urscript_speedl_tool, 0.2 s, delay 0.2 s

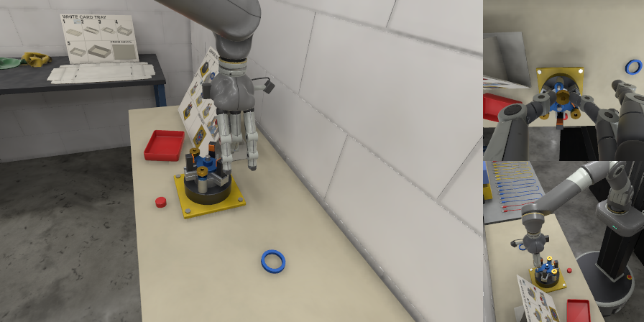R -7 355 557, 0 100 0, 28 0 -96, 21, tips 0 -25 175, 30 96 176, 0 20 178, -30 100 174. Camera 523, 4 60 80, 100 -7 0

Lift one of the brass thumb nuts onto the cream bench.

speedl(in_tool([0.102, 0.138, 0.099, -0.01, 0.01, 1.06]), a=5)
rq_move(245)
set_thumb([0.000, 0.000, 0.000])
set_index([0.000, 0.000, 0.000])
set_middle([0.000, 0.000, 0.000])
set_ring([0.000, -0.005, 0.002])
